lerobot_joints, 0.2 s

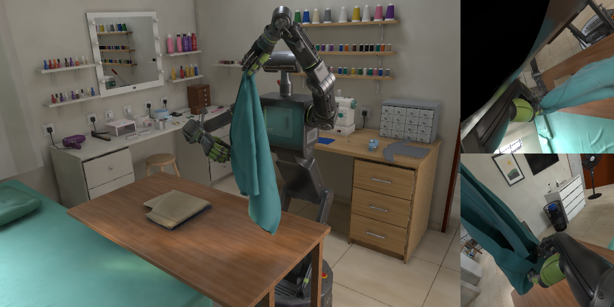R joints 64 36 -52 95 -69 54 -146, 478 8 1148, -48 77 -42, 85 53 0, 38, tips 15 20 124, 21 74 125, 4 73 125, -13 75 122, -28 77 110. L joints 130 18 -67 36 132 -116 -110, 464 107 1466, 53 -42 -74, 80 54 26, 0, tips 15 -45 124, 22 -53 126, 3 -48 124, -12 -46 122, -28 -49 109. Torso joints 458. Base. Camera 1557 911 1644, -72 -61 -34, -63 78 -5
{"right_j1.pos": 64.5, "right_j2.pos": 35.9, "right_j3.pos": -51.9, "right_j4.pos": 94.9, "right_j5.pos": -69.4, "right_j6.pos": 53.8, "right_j7.pos": -145.7, "right_grip.pos": 40, "right_thumb_x.pos": 14.6, "right_thumb_y.pos": 20.2, "right_thumb_z.pos": 124.5, "right_index_x.pos": 20.9, "right_index_y.pos": 73.7, "right_index_z.pos": 125.1, "right_middle_x.pos": 3.9, "right_middle_y.pos": 73.4, "right_middle_z.pos": 125.5, "right_ring_x.pos": -12.7, "right_ring_y.pos": 74.7, "right_ring_z.pos": 121.5, "right_little_x.pos": -27.7, "right_little_y.pos": 76.7, "right_little_z.pos": 109.5, "left_j1.pos": 130.2, "left_j2.pos": 17.8, "left_j3.pos": -67.3, "left_j4.pos": 36.5, "left_j5.pos": 131.8, "left_j6.pos": -115.5, "left_j7.pos": -110.1, "left_grip.pos": 0, "left_thumb_x.pos": 14.7, "left_thumb_y.pos": -44.7, "left_thumb_z.pos": 124.0, "left_index_x.pos": 22.1, "left_index_y.pos": -52.9, "left_index_z.pos": 126.4, "left_middle_x.pos": 2.7, "left_middle_y.pos": -48.1, "left_middle_z.pos": 124.3, "left_ring_x.pos": -12.4, "left_ring_y.pos": -46.5, "left_ring_z.pos": 122.0, "left_little_x.pos": -28.0, "left_little_y.pos": -49.0, "left_little_z.pos": 109.3, "t1.pos": 458.0, "forward.pos": 0.0, "left.pos": 0.0, "turn_left.pos": 0.0}

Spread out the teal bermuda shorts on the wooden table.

{"right_j1.pos": 64.5, "right_j2.pos": 36.0, "right_j3.pos": -52.1, "right_j4.pos": 95.5, "right_j5.pos": -69.7, "right_j6.pos": 53.6, "right_j7.pos": -145.2, "right_grip.pos": 39, "right_thumb_x.pos": 14.5, "right_thumb_y.pos": 20.3, "right_thumb_z.pos": 124.8, "right_index_x.pos": 20.9, "right_index_y.pos": 73.0, "right_index_z.pos": 125.5, "right_middle_x.pos": 3.9, "right_middle_y.pos": 73.3, "right_middle_z.pos": 125.5, "right_ring_x.pos": -12.8, "right_ring_y.pos": 74.5, "right_ring_z.pos": 121.5, "right_little_x.pos": -27.6, "right_little_y.pos": 76.5, "right_little_z.pos": 109.5, "left_j1.pos": 130.3, "left_j2.pos": 17.7, "left_j3.pos": -67.3, "left_j4.pos": 36.4, "left_j5.pos": 131.8, "left_j6.pos": -115.6, "left_j7.pos": -110.2, "left_grip.pos": 0, "left_thumb_x.pos": 21.7, "left_thumb_y.pos": -87.7, "left_thumb_z.pos": 95.5, "left_index_x.pos": 17.9, "left_index_y.pos": -24.2, "left_index_z.pos": 111.5, "left_middle_x.pos": 4.9, "left_middle_y.pos": -37.5, "left_middle_z.pos": 117.9, "left_ring_x.pos": -12.4, "left_ring_y.pos": -46.4, "left_ring_z.pos": 122.1, "left_little_x.pos": -27.9, "left_little_y.pos": -49.0, "left_little_z.pos": 109.3, "t1.pos": 458.0, "forward.pos": 0.0, "left.pos": -0.1, "turn_left.pos": 0.0}
